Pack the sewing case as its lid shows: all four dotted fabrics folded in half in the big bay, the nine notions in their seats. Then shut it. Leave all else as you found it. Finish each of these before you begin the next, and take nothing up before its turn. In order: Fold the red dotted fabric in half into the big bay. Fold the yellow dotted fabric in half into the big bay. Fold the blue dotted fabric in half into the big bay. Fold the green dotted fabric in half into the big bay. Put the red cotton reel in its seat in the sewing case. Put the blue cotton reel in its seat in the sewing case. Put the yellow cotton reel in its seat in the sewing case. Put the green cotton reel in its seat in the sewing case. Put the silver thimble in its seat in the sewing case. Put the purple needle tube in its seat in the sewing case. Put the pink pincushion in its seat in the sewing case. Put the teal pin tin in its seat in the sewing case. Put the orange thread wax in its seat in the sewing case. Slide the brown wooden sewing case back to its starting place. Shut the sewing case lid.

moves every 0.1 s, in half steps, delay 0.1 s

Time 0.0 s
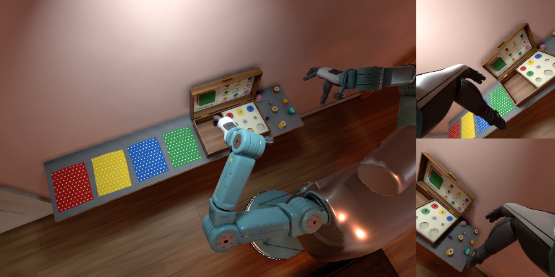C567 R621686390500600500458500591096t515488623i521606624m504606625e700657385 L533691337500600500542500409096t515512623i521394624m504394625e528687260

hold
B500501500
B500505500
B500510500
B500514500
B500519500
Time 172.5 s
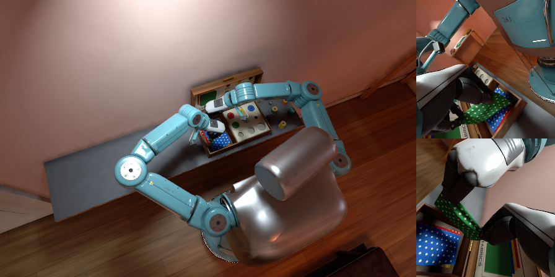C567 R527737385497598518401500484000t515543623i516557624m507545562e622701394 L530736358499600502403500476000t513461626i519448626m507455563e459681302

R530504521503472501500 L556502527499472498500t504481494i501517493e531468537
R531504518504472502500 L558504526499472498500e536462536
R531506518504472502500 L554504524499472498500
R524504515503476501500 L545504521499476498500t508483495
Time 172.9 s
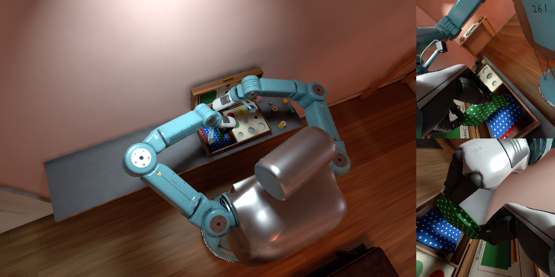C567 R532737389492598520406499466000t515543623i516557624m507545562e627703394 L541737363499600501408500460000t508458625i517449626m507455563e464676308

R517504511503482501500 L532504515499484498500t508487497i502512496
L517502508500492500500t508491498i502509497
R503500501 Lm500500501
Li501509497
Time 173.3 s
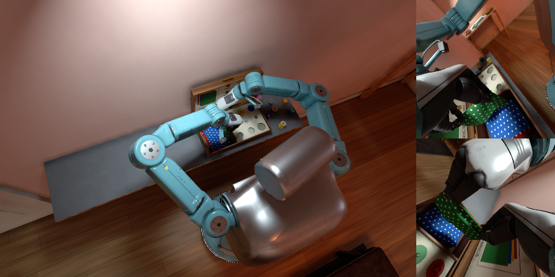C567 R535738391490597520410499457000t515543623i516557624m507545562e630705395 L546737366500600500413500451000t508459625i518449626m507455563e470671313

Lm500500502
hold
hold
R504508502 L504508502
R511516505 L511516505
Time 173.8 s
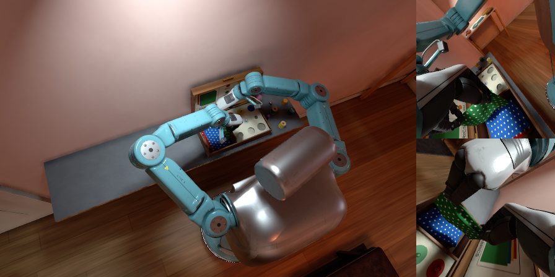C567 R535738391490597520410499457000t515543623i516557624m507545562e630705395 L546737366500600500413500451000t508459625i517449626m507455565e470671313

R515524509 L515522509
R518526512 L517526511
R517528511 L517528511
R515528509 L515528509e517498518
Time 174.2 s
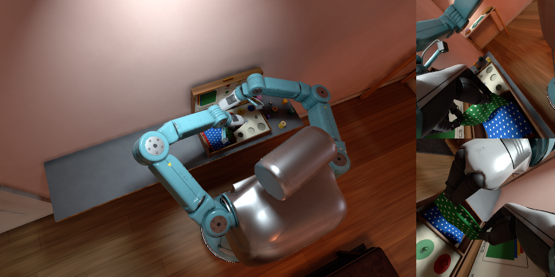C567 R539743393490597520410499457000t515543623i516557624m507545562e634709394 L550743368500600500413500451000t508459625i517449626m507455565e473673317

R514528507 L514528507
R514526507 L513526506
R513526506 L512526504
R511526505 L511524505
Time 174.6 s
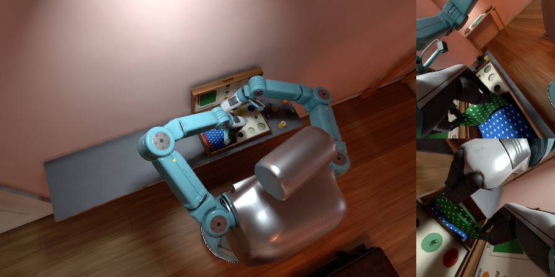C567 R542749394490597520410499457000t515543623i516557624m507545562e638712394 L553749369500600500413500451000t508459625i517449626m507455565e477673321

R507524503 L509524503
R504522502e504502499 L504522502
R500520500 L500518500
R496516498 L496516498
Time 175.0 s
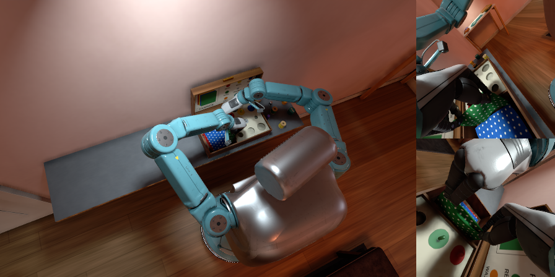C567 R543753395490597520410499457000t515543623i516557624m507545562e639713394 L554753370500600500413500451000t508459625i517449626m507455565e478674323

R491516497 L491516494
R487514494 L487514494
R485512491 L484512494
R482510490 L482512490
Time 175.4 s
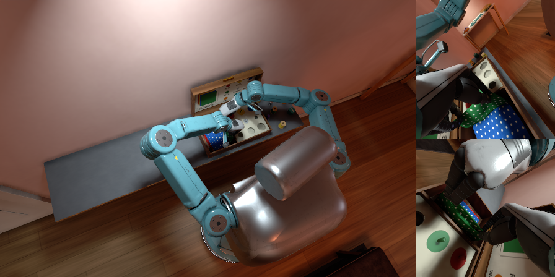C567 R540757394490597520410499457000t515543623i516557624m507545562e637714393 L551756369500600500413500451000t508459625i517449626m507455565e476676322

R483512492 L482514490
R483516492 L482514490
R483518492 L483516492e490504492
R483518492 L483518492e491504494
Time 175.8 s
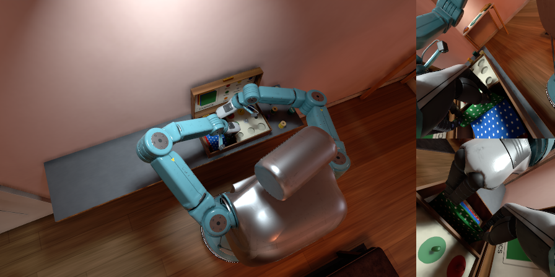C567 R537760392490597520410500457000t515543623i516557624m507545562e633716393 L548759367500600500413500451000t508459625i517449626m507455565e474678320

R482518490 L483518492e491506494
R482520490 L483518492e490510492
R483520492 L483520492e491508494
R483520492 L483520492e491510494
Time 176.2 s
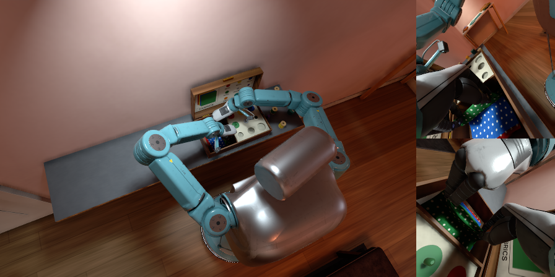C567 R533764390490597520410500457000t515543623i516557624m507545562e630718393 L544764365500600500413500451000t508459625i517449626m507455565e472679319

R485518491 L485520491e485518491
R485518491 L483520489e485524491
R483520492 L483520492e483524489
R483518492 L483518492e481522486
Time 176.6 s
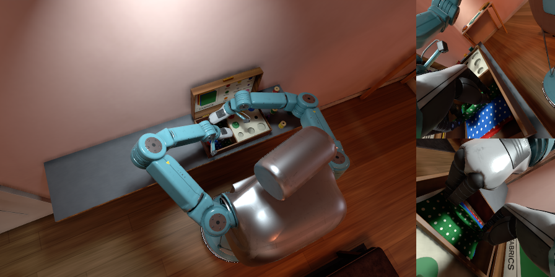C567 R530767389490597520410500457000t515543623i516557624m507545562e627720392 L541767363500600500413500451000t508459625i517449626m507455565e469682317

R483520492 L483518492
R483520492 L483518492
R487514494 L487514494
R491510494 L489512495
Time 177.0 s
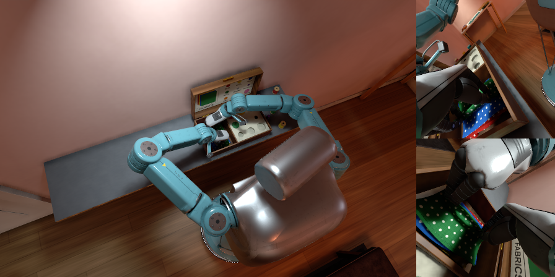C567 R526771387490597520410500457000t515543623i516557624m507545562e624722391 L537771362500600500413500451000t508459625i517449626m507455565e466686315

hold
R497502499
L500500500
hold
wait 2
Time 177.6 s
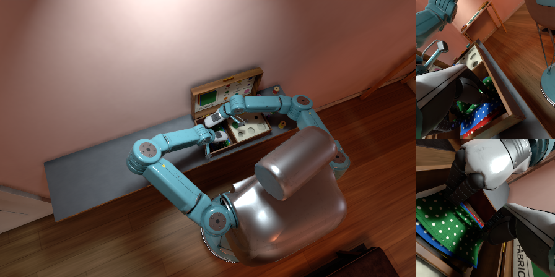C567 R525772386490597520410499457000t515543623i516557624m507545562e622723391 L536772361500600500413500451000t508459625i517449626m507455565e465687314

Rt501508497i501493498m500500501 Lt507493498i500507498m500501501
Rt501499499i500499499m500500504 Lt507501500i499498500m500501504
Rt500489501i499506501m500499509 L499500498t507510500i498486501m500501508
Rt500485501i499509501m500499506 Lt507512499i498482501m499501507
R499500498t500487501 Lt504511499i498483500m499500505
Rm500500502 Lt501506500i500494499
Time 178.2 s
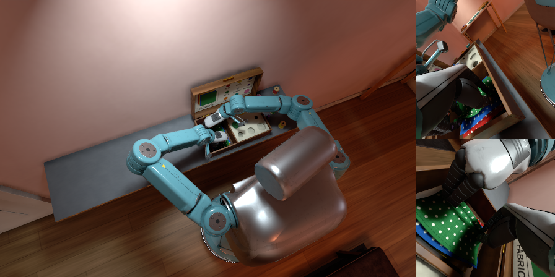C567 R525772386490597520410499457007t515532624i515564625m507544570e622723391 L536772361500600500413500451007t515469624i515436626m506457573e465687314

Rt500498500 Lt500502500i500500499m500500501
Rm500500502
Rm500500502
Rm499500502
Rm499500502
R500498500t500494500i500506500 L500498500t500506500i500494500
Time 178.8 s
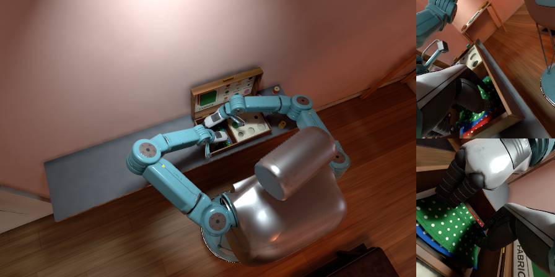C567 R525772386490597520410499457012t515528624i515566625m506543573e622723391 L536772361500600500413500451012t515472624i515434625m506457574e465687314

R501494502t500488500i500511500m500500501 L501494502t500512500i500489500
R501486502t500489500i500511500 L501484502t500511500i500489500
R501476502 L500474500
R500464500 L500466500
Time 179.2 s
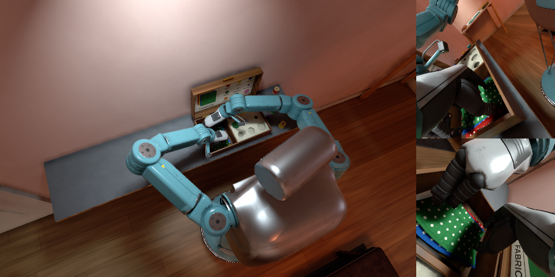C567 R525770386490597520410499457029t515517624i515578625m506543574e622721391 L536769361500600500413500451029t515483624i515423625m506457574e465686313

R500456500 L500456500
R500446500 L500446500
R500436500 L500436500e495468482
R501430497 L502430496e497466478
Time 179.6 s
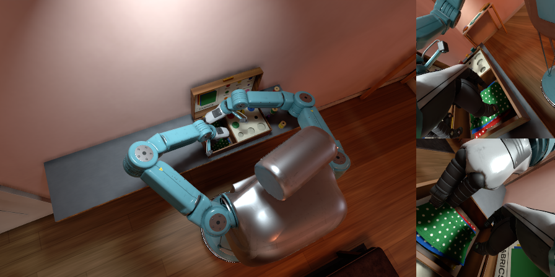C567 R525758386490597520410500457030t515516624i515578625m506543574e622716392 L536758361500600500413500451030t515484624i515422625m506457574e464681310

R503430493 L504430492e497468478
R505440489 L505440489e498470479
R506454491 L503456491
R504470492 L503470493
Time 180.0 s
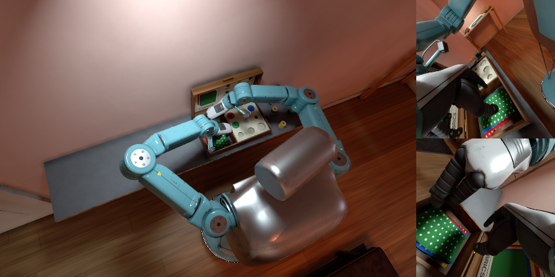C567 R526747385490597520410499457030t515516624i515578625m506543574e622711393 L537746360500600500413500451030t515484624i515422625m506457574e463676306

R502486496
hold
hold
hold
R508492497499498498500 L487496492502506499500
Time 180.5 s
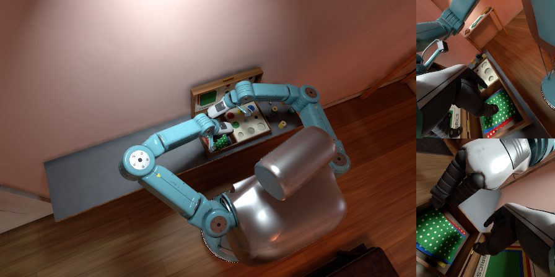C567 R526744384490597520410500457030t515516624i515578625m506543574e622709393 L537744359500600500413500451030t515484624i515422625m506457574e463674305

R514482493497496499500 L472490483504514499500
R522470490496496501500 L454486473509524499500
R528462488493494500500e522480505 L444484465511530498500
R533458488493494500500 L440484463511532498500
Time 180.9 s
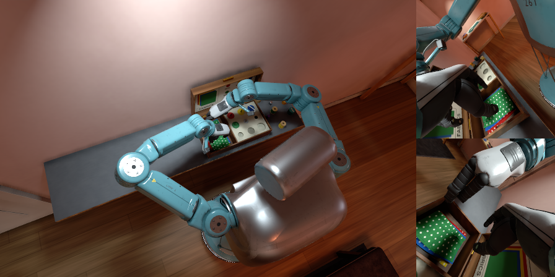C567 R530740383489598518411499455030t515516624i515578625m506543574e626706394 L530742355501600505408503462030t515484624i515422625m506457574e456681295

R533456488493492500500 L440484463509532499500
R534454490493492500500 L441486465508532497500
R535452491493492500500 L442488464509532496500e483522442
R537450490493490500500 L442490464509532496500
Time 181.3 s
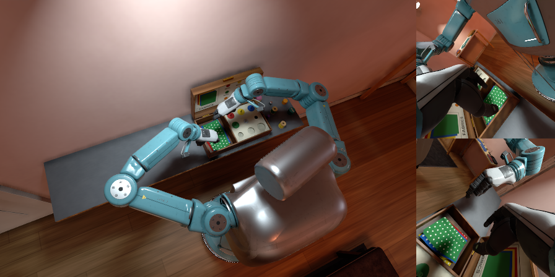C567 R537730380488599512413496450030t515516624i515578625m506543574e631703395 L518738348505599511401507484030t515484624i515422625m506457574e451688281

R538448489493488500500 L444492465509532496500
R539448491492488498500 L445494464509532496500
R540444495492488498500 L445494464510532493500
R542442494492486498500 L445492464510532493500
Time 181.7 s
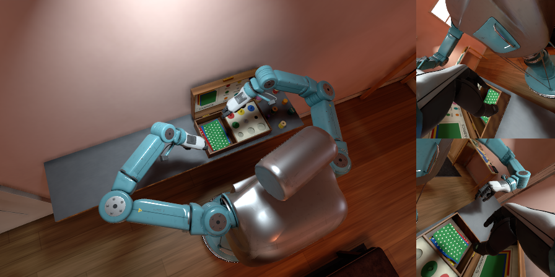C567 R545719378488599506418493443030t515516624i515578625m506543574e635699395 L507736340512598517401511508030t515484624i515422625m506457574e449692271

R543440493493484500500 L448494465510532493500
R544440495491484501500 L451496465507532493500
R542440499491484501500 L452498467507532493500
R539440498492484498500 L453498469506532491500
